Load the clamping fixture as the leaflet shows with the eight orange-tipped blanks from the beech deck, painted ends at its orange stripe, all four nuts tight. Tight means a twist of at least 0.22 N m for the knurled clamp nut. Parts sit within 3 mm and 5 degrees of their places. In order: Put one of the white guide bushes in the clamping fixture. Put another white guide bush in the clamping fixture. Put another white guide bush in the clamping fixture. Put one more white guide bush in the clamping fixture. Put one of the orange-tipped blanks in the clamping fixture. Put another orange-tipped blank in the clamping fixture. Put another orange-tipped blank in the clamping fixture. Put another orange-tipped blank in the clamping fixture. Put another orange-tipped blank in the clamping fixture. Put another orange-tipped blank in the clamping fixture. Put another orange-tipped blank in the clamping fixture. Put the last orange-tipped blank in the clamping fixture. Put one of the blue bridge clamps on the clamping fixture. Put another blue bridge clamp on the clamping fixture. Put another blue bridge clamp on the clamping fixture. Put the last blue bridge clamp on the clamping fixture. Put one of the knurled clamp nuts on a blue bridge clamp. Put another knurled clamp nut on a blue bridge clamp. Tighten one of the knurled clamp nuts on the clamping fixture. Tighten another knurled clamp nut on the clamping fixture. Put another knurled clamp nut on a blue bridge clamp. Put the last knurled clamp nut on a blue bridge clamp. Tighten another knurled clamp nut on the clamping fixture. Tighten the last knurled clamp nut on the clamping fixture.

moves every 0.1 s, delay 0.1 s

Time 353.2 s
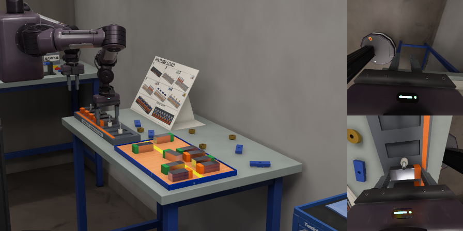C516 R425674843500600500412500452085e441569781 L371659941500600500588500548029e304562956

hold
R500498499
R500487499
R499475499
R499468498
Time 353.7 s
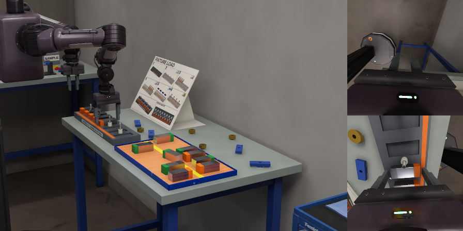C516 R425669844500600500412500452092e441566779 L371659942500600500588500548029e304562956

R499467498e498482493
R499477499e498485498
R500489499
hold
R500499499
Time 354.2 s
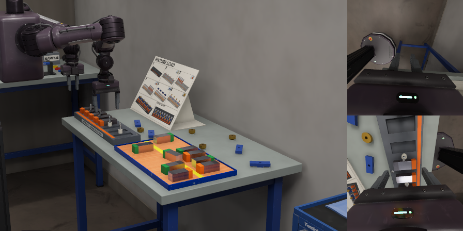C516 R425659843501600500412500452092e440560777 L371659941500600500588500548029e304562956

hold
hold
B500499500
B500493500
B500482500
B500470500
